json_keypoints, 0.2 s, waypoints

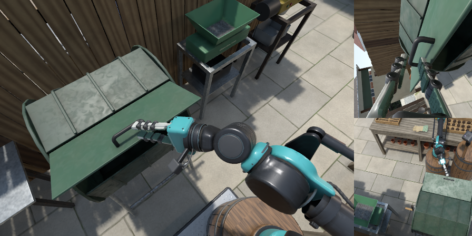R 29 528 1237, -50 76 -41, 0 -48 -88, 24. Camera -14 295 1693, 28 39 -88, 79 -61 -2
{"arm": {"points": [89.0, 436.4, 1286.7, 28.6, 538.0, 1256.5, 28.7, 517.1, 1217.9]}}

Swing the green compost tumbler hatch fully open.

{"arm": {"points": [133.0, 404.5, 1266.6, 72.9, 511.7, 1250.5, 72.9, 485.4, 1194.5]}}
